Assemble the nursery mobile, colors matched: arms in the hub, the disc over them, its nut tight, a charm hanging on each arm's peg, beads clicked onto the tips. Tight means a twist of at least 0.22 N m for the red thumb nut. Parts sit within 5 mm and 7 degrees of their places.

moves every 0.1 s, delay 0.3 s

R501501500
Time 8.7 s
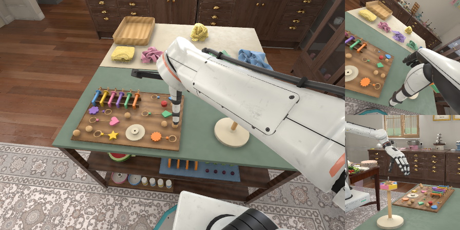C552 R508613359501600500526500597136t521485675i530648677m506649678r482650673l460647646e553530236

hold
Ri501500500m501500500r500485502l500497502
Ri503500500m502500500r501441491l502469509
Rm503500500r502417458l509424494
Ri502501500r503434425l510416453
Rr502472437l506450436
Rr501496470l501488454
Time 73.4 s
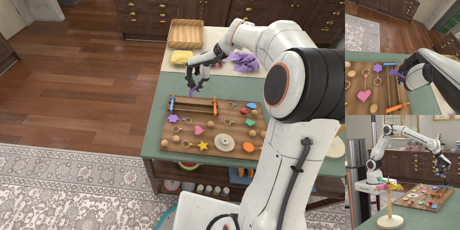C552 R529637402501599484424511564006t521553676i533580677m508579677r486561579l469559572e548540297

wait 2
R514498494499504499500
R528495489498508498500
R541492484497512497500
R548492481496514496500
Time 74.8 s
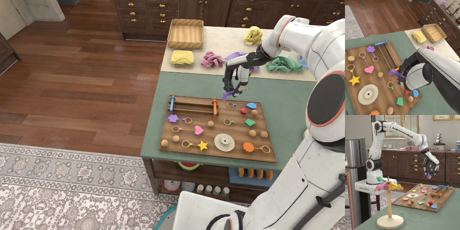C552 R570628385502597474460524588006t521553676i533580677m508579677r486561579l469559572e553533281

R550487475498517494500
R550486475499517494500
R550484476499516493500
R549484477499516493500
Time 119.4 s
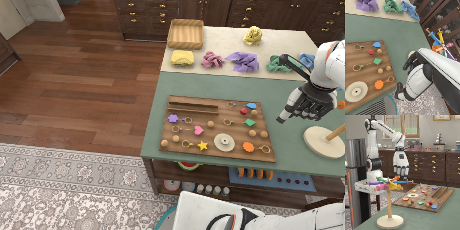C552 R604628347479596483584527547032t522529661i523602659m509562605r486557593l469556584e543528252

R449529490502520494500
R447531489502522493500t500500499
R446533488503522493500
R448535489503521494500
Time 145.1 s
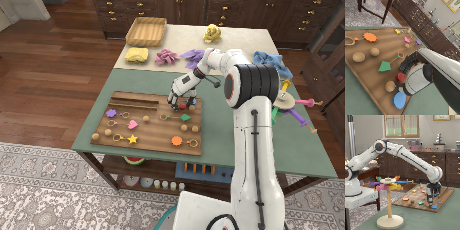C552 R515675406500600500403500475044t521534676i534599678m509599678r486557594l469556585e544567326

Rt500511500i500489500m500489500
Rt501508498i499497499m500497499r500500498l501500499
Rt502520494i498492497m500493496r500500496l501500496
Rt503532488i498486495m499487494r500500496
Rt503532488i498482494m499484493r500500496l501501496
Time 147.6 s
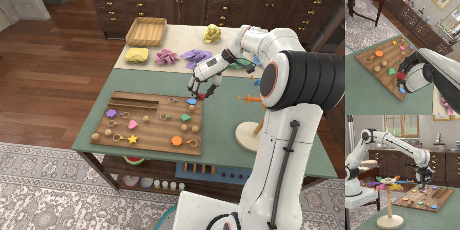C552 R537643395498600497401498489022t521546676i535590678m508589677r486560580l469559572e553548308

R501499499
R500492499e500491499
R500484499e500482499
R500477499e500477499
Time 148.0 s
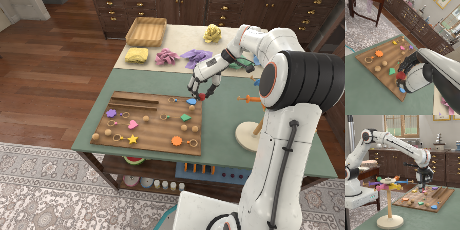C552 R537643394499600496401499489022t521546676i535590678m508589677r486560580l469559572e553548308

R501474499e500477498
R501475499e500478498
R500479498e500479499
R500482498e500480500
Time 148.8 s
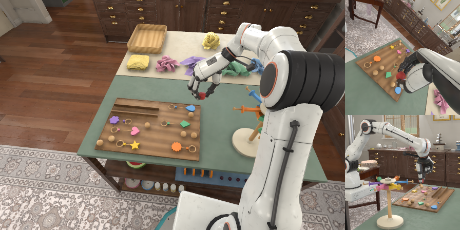C552 R537641394499600496401499489022t521546676i535590678m508589677r486560580l469559572e553549308

hold
hold
R512495493500502500500
R524491487500504500500
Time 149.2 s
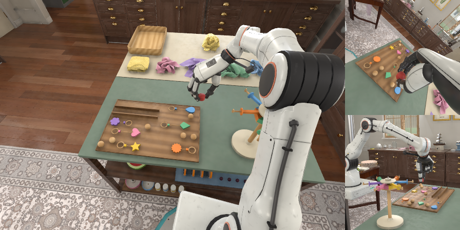C552 R537643394499600496401499489022t521546676i535590678m508589677r486560580l469559572e553549308

R535485482500506501500t502520494i497487496
R541482479499508501500
R543478477499508500500
R541475476499508500500
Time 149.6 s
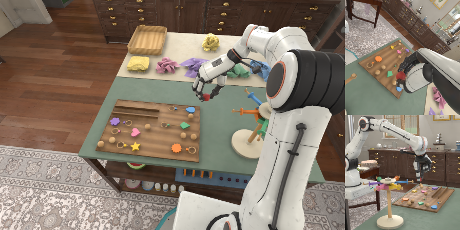C552 R543641391499600496400499493022t521546676i535590678m508589677r486560580l469559572e555546305

R539472477500508499500
R538471477500508499500
R538470477500509499500
R538470476500509498500
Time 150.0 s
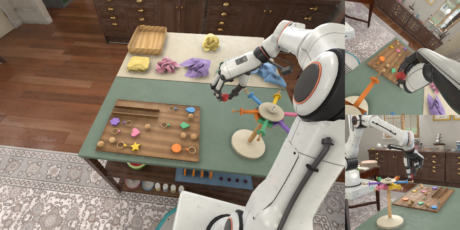C552 R559632382497600497400497504022t521546676i534590678m508589677r486560580l469559572e559541295

R537472476500508498500
R538476476500508499500
R537485477500508499500
R531495481500507499500
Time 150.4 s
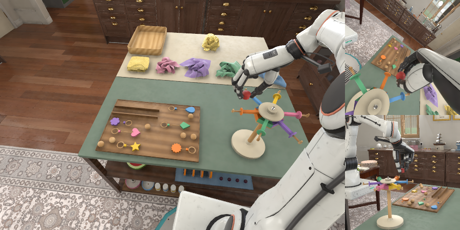C552 R577617371498600499402499519022t521546676i534590678m508589677r486560580l469559572e561536284

R521505487500505499500
R511511493499503499500
R503509497
hold
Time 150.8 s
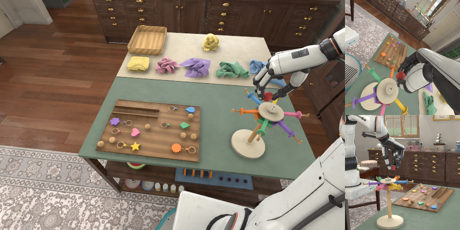C552 R591612363499600501404498529022t521546676i534590678m508589677r486560580l469559572e562534277

R500500499
hold
Rm500492497
hold
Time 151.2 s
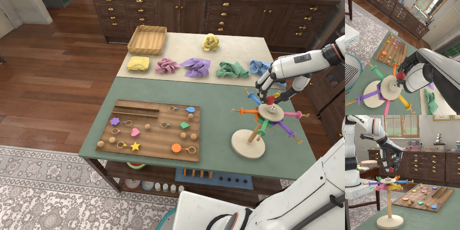C552 R594615361499600500405499531022t521546676i534590678m508589677r486560580l469559572e563534277

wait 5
R509504496499500499500
R518508494498500498500
R519511494498500498500
R514511495498500498500
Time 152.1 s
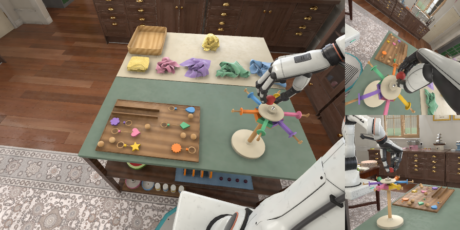C552 R594615361500600500405500531022t521546676i534590678m508589677r486560580l469559572e563534277

R506509498
R500507501
R497505501
R498505500i497486495
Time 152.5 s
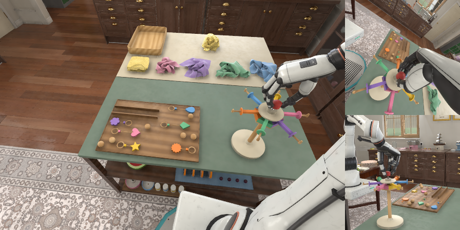C552 R601619359502600497405503531022t521546676i534590678m508589677r486560580l469559572e566535279

R499505500
R500505499
hold
hold
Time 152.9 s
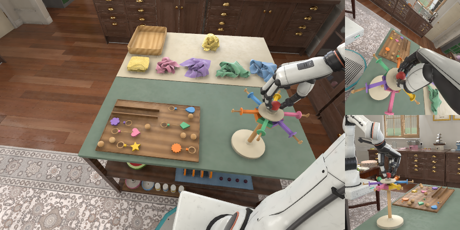C552 R601621360503600497405504531022t521546676i534590677m508589677r486560580l469559572e566535280

hold
Rt502522493m501493498
hold
hold
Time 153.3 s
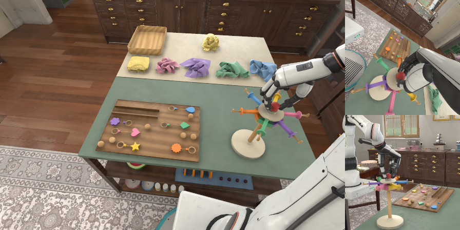C552 R601622360502600497405503531022t521545676i534589677m508588676r486560580l469559572e566536280

R500500499
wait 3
Rt502521493m500493498
hold
hold
R500501498502513500500
R500502498503527501500
R500502497503538501500
R499502498502545500500
R499502498501546500500
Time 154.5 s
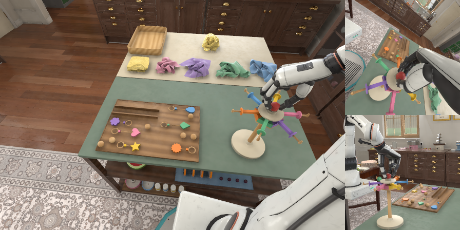C552 R601622360501600498408502538022t522545676i534589677m508588677r486560580l469559572e565535277

R499503498501542499500
R499503499501539499500
R499503499501534499500
R499503499501530499500
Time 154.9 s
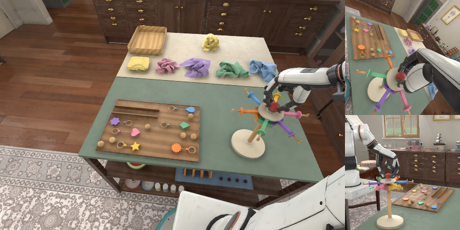C552 R601622360499600499448500585022t521545676i534589677m508588677r486560580l469559572e553529264

R499503499500527499500
R499503499500525499500
R499504499500523499500
R499504499500521499500
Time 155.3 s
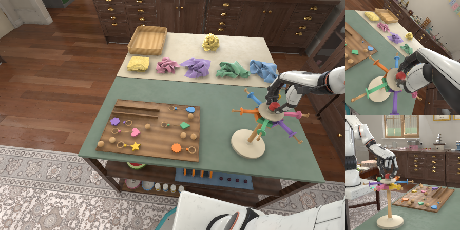C552 R600622359499600500498500600022t521545676i534589677m508588677r486560580l469559572e542528252

R500504499499520499500
R500504499499520500500
R500504499499520500500
R500504499499520500500
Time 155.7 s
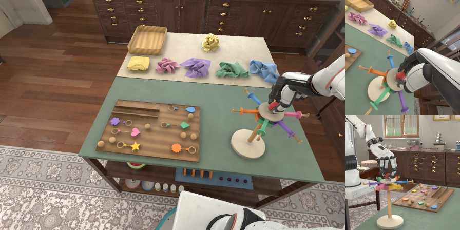C552 R600622360500600501530499595022t521546676i534589677m508588677r486560580l469559572e538529245

R500505499499520500500
R500505499499520500500
R500505499498523500500
R500505499498527500500
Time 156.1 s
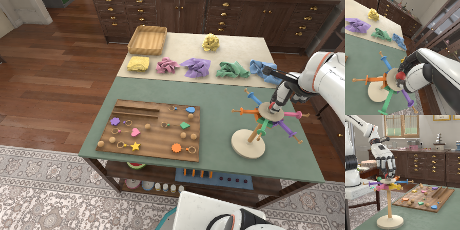C552 R600622360500600501560499580022t521546676i534589677m508588677r486560580l469559572e537529242

R501505499498530500500
R501505499498532500500
R501505499498539500500
R501505499498545501500
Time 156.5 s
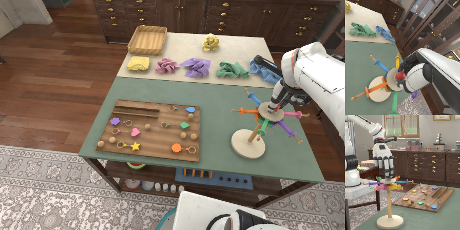C552 R600622360500600502584499554022t521546676i534589677m508588677r486560580l469559572e540529244

R501505499498549501500
R501505499498553501500
R501505500498555502500t502523493i496487496m501494498
R501505500498556502500
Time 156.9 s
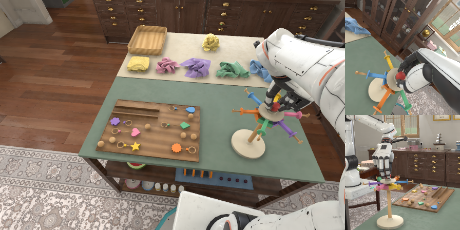C552 R600621360501600502600499500022t522545676i534589677m508588677r486560580l469559572e544528257

R501505499498556502500
R501505499499557503500
R501504499499556503500
R501504499499557503500
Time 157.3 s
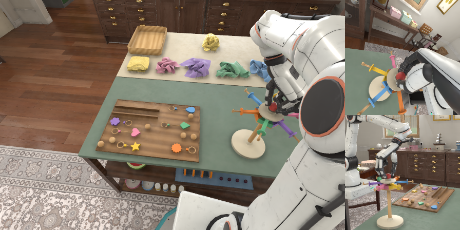C552 R600622360502600502568500427022t521544676i533589677m509587676r486560580l469559572e550533281

R501504499500555502500
R501504499500551502500
R501503498501548502500
R501503498501545502500
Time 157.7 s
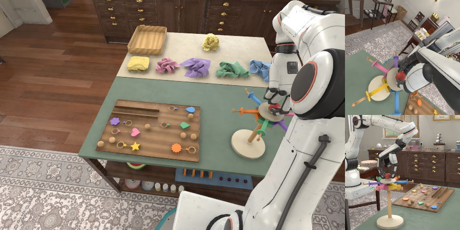C552 R600622360502600500488501401022t521545676i533589677m509588677r486560580l469559572e561542298

R501503498501542502500
R501503498501535501500
R500502498502528501500
R500502498502516501500
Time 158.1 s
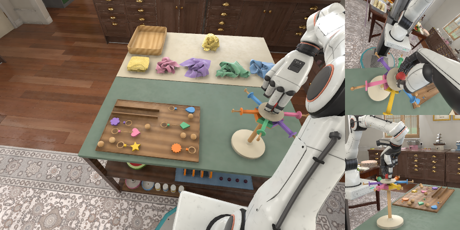C552 R601622360502600500430501428022t520545676i533589677m509588677r486560580l469559572e569545297

hold
Rt504521493i498488496m500494498
R499503499501500500500
hold
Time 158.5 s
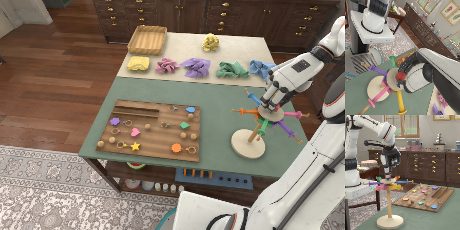C552 R601622360500600499405500469022t520545676i533589677m509588677r486560580l469559572e571542292

hold
Rt502518494i497490497m501495498
R500502499500499500500t501507498i499496499m500498499
Rt500499500i500501500m500501500
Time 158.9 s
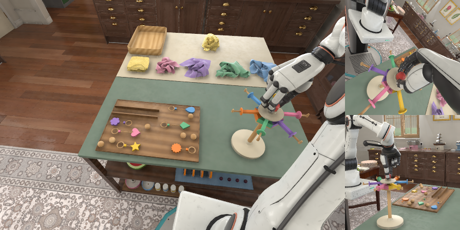C552 R601622360500600501404500471022t521545676i534589677m508588677r486560580l469559572e571542291

R499503499500497499500t500499500i500501500m500501500
R499503499500486499500t500498500i500501500m500502500
R499502499500475500500t500498500i500502500m500502500
R499502499500466500500t500495500i500505500m500504500r500499501l500499501
R499501499500460499500t500494500m500505500r500500505l501498505
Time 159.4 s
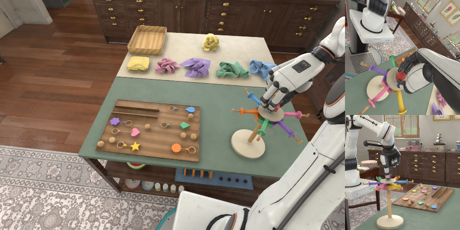C552 R601622360500600500405500469026t521543676i534591677m508590677r486560580l469559572e571542292

R498502500499455499500i500502501r500498505l500498504
R498502500499451498500i500501501m501502501r500498509l501498507
R498502499499448498500t501500501r500498507l500499505
R498501498499445498500r500499506l500500504
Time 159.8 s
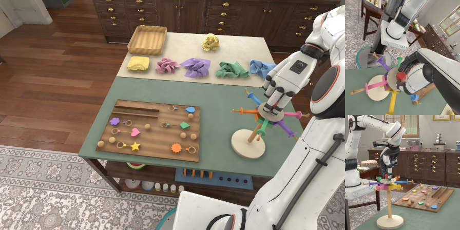C552 R601623360500600502430501428036t521538676i534595677m508595677r486560582l469558574e569544297

R498501498499445498500l501500502
R499501498499444499500r500500503l501500502
R499500498500444499500l501500502
R499500498500445498500l500499502
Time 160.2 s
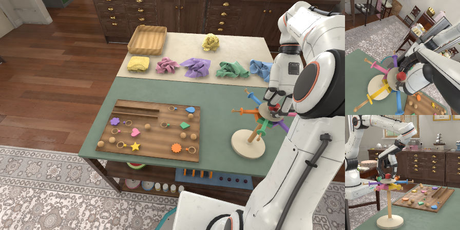C552 R601623360500600502501502400039t521536677i534596678m509597678r486557591l469556581e559541296

R499500498501445498500
R500500498501447498500
R500500498501447499500
R499499498502448499500
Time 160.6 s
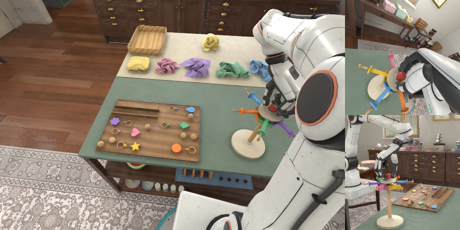C552 R600623360499600500576501435039t521537677i534596678m509597678r486557594l470556584e550533280

R499499498502452499500
R500499498502460499500
R500500498502467499500
R500500498502470500500
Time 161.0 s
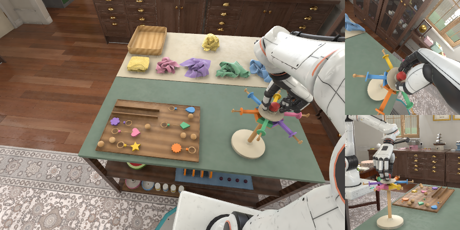C552 R600623360499600499600501509039t521537677i534596678m509597678r486557594l469555584e544528256

R501500499502473500500
R501499499502477500500
R501499499502479500500
R501500499502479500500
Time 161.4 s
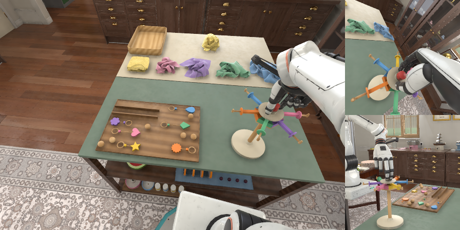C552 R600623360500600499583501555039t521537677i534596678m509597678r486557594l469555584e540529244

R501501500501479500500
R501500500501480500500
R501500500501480500500
R500501499501480501500
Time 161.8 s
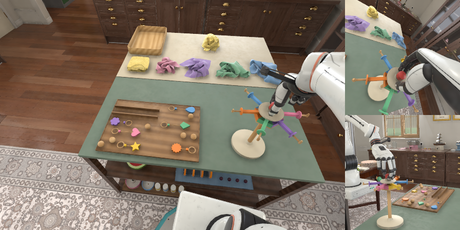C552 R600623359500600500555500583039t521537677i534596678m509597678r486557594l469555584e538529243

R500501500501480501500
R501500501501478501500
R501500500501475500500
R501500500501473500500
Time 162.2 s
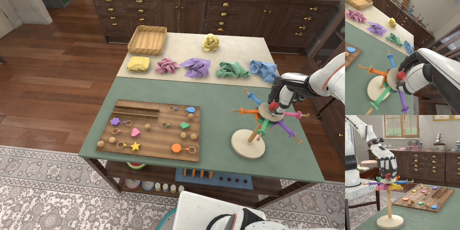C552 R600623359501600500531500595039t521537677i534596678m509597678r486557594l469555584e538529246

R501500500500470501500
R501501500500465501500
R501501500500462501500
R501501500499457501500
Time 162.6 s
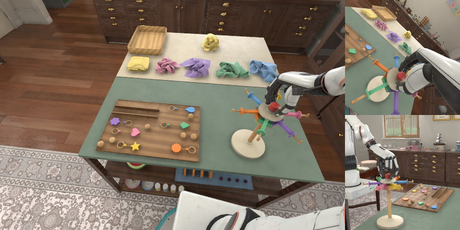C552 R600623359502600501491500600039t521537677i534596678m509597678r486557594l469555584e542528252

R501501501499453501500
R501502501499453501500
R500502500499455501500
R500502500498463501500
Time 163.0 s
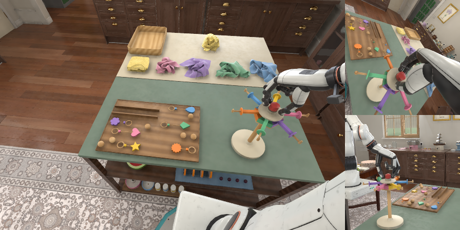C552 R600622359502600501438500578039t521537677i534596678m509597678r486557594l469555584e555530265

R500501501498473500500
R499501500498483500500
hold
hold
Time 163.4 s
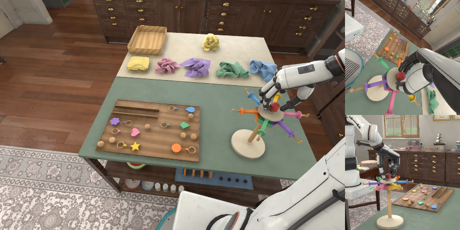C552 R601623359501600502403500524039t521537677i534596678m509597678r486557594l469555584e567536280

hold
hold
hold
R499501499
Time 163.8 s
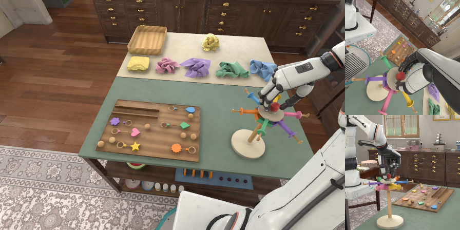C552 R601623360501600501400501509039t521537677i534596678m509597678r486557594l469555584e569538283

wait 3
Rt500506500i500494500m500495500
R499501499
Rt500506500i500494500m500494500
Rt500503499i500499499m500499499
Rt501510497i499496498m499497498r500500497l501501498
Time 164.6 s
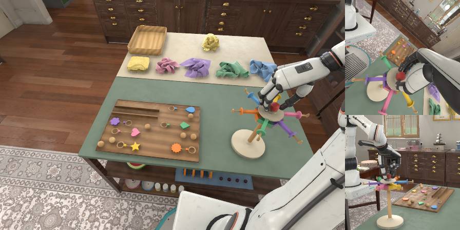C552 R600623360500600500400500509036t522538677i534595678m509596678r486557594l469555584e569538284

Rt501516495i499493498m499494497r500500496l501501496
Rt501519494i499491498m499493497r500500496
R498500499t502522493i498490497m500492497r500500496l501501496
Rr500500496l501501497
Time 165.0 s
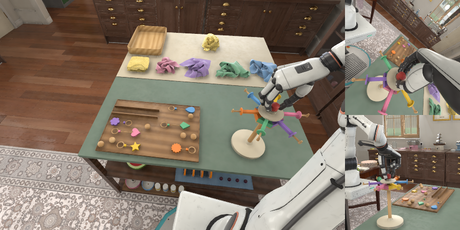C552 R600623360501600500400501509027t522542677i534590677m509591677r486557593l470556584e569538284

Ri498490497r500500496l501501497
Rt502521494r500501496l500501497
Rr500501496l500501497
hold
